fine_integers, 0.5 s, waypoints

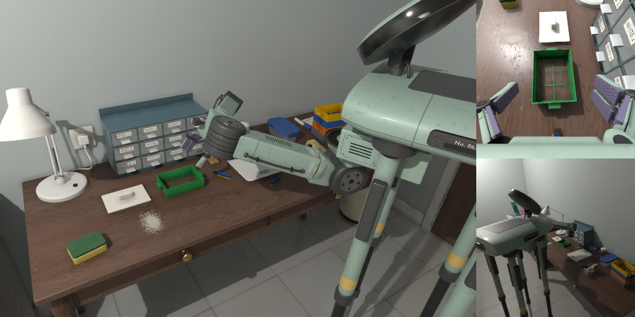R 751 67 107, 30 57 -77, 89 -46 0, 120. Base. Camera 22 849 770, 47 -71 -53, -82 -57 3
75067,6651,10700,-22772,-13764,-8249,12000,0,0,0

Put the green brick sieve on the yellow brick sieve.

76140,9646,7874,-22284,-14326,-8034,12000,-5,19,0
